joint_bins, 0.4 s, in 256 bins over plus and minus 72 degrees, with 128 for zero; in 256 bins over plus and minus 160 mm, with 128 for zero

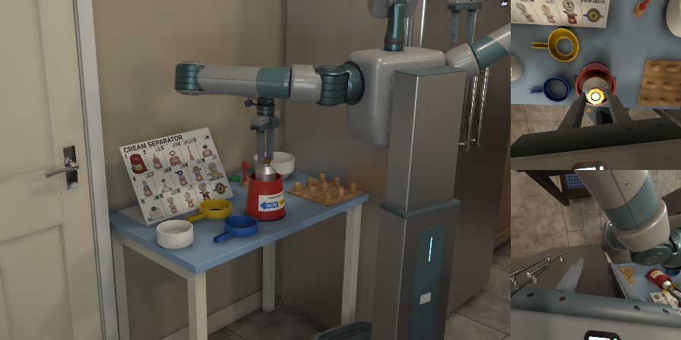R joints 51 135 2 131 154 -108 31, 132 -396 619, 0 0 -100, 0 100 0, 60. L joints 96 58 -110 140 -100 77 107, 401 263 210, 0 -1 -100, 42 -91 1, 48. Torso joints 786. Base. Camera -1439 1388 883, 82 -48 -32, -51 -86 0

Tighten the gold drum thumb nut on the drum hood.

128 128 128 128 128 128 128 119 128 128 128 128 128 128 128 59 128 128 128 128
